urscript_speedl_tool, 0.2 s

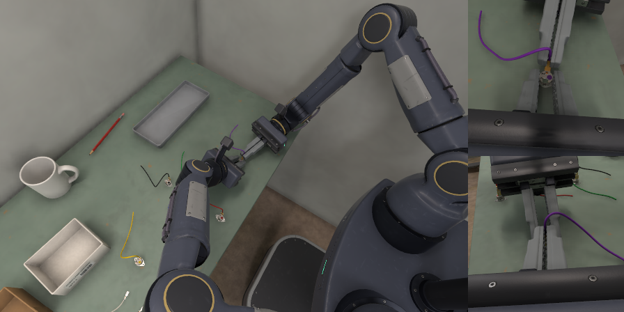R 91 664 397, -75 22 -63, -64 0 76, 2. L 72 681 379, 52 63 57, 74 1 -68, 15. Camera 1548, 7 86 50, 100 -8 0

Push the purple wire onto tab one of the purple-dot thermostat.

speedl(in_tool([0.000, 0.000, 0.000, 0.00, 0.00, 0.00]), a=5) # right
rq_move(255) # right
speedl(in_tool([0.000, 0.000, 0.000, 0.00, 0.00, 0.00]), a=5) # left
rq_move(255) # left
